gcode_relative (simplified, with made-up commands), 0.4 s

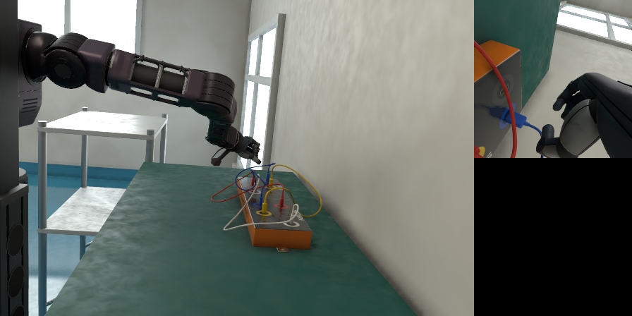R 456 -617 105, 6 -86 -50, 100 7 1, 12, tips 14 22 91, 14 57 91, 5 37 62, -8 34 56, -18 33 50. Base. Camera -858 -510 376, 98 -2 -20, -1 -100 9

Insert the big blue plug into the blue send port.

G91 G1 X-8.6 Y77.2 Z45.0 A4.5 B0.6 C0.1 S29.5
M100 (thumb) -0.9 -11.5 0.0
M100 (index) -0.9 11.3 0.0
